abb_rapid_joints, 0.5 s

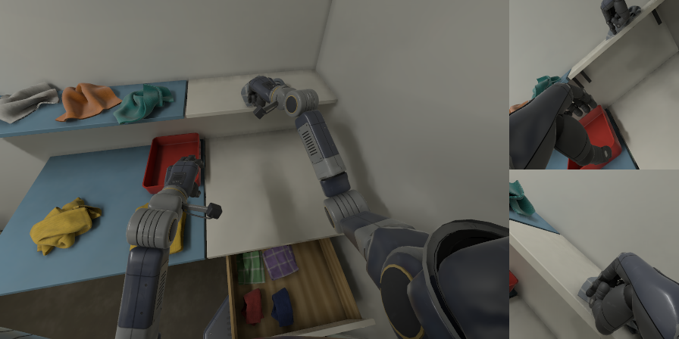R joints 17 48 -27 77 36 -47 -12, 714 -111 1100, 53 25 -81, 74 33 59, 0, tips 21 44 80, 17 50 125, 6 43 74, -10 40 66, -22 38 60. L joints -19 -3 0 128 -10 -61 9, 464 91 1021, 47 -8 -88, -87 15 -47, 66, tips 15 -6 124, 21 -87 126, 4 -87 126, -13 -87 122, -27 -90 109. Torso joints 637. Base. Head -10 52. Camera 111 -18 1491, 60 -10 -79, -17 -98 0
T_ROB_R: MoveAbsJ [16.7,47.5,-27.4,77.1,36.2,-47.1,-12.1], vmax, fine, tool0;
T_ROB_R: g_MoveTo 0.0;
T_ROB_R: Set_thumb [20.7,44.3,80.1];
T_ROB_R: Set_index [17.4,49.6,125.1];
T_ROB_R: Set_middle [5.7,43.4,74.4];
T_ROB_R: Set_ring [-9.7,40.5,65.8];
T_ROB_R: Set_little [-21.9,38.5,59.9];
T_ROB_L: MoveAbsJ [-19.2,-2.7,-0.4,128.4,-10.0,-60.9,9.2], vmax, fine, tool0;
T_ROB_L: g_MoveTo 65.6;
T_ROB_L: Set_thumb [14.7,-6.4,124.2];
T_ROB_L: Set_index [20.8,-87.0,125.5];
T_ROB_L: Set_middle [4.1,-87.1,125.5];
T_ROB_L: Set_ring [-12.5,-87.2,121.8];
T_ROB_L: Set_little [-27.3,-89.7,109.0];
Set_torso [636.9];
Set_base [0.0,0.0,0.0];
Set_head [-10.0,51.9];

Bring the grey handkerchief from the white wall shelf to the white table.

T_ROB_R: MoveAbsJ [16.8,47.0,-27.8,76.9,37.0,-47.6,-13.0], vmax, fine, tool0;
T_ROB_R: Set_thumb [20.7,44.4,79.9];
T_ROB_R: Set_index [18.9,36.5,119.9];
T_ROB_R: Set_middle [5.7,43.4,74.3];
T_ROB_R: Set_ring [-9.7,40.5,65.7];
T_ROB_R: Set_little [-21.7,39.1,60.3];
T_ROB_L: MoveAbsJ [-19.2,-2.5,-0.4,128.3,-10.0,-61.0,9.2], vmax, fine, tool0;
T_ROB_L: g_MoveTo 65.7;
T_ROB_L: Set_thumb [14.8,-6.5,124.2];
T_ROB_L: Set_index [20.8,-87.2,125.5];
T_ROB_L: Set_middle [4.1,-87.2,125.6];
T_ROB_L: Set_ring [-12.8,-86.7,121.5];
T_ROB_L: Set_little [-27.3,-89.7,109.1];
Set_base [-0.1,0.0,0.0];
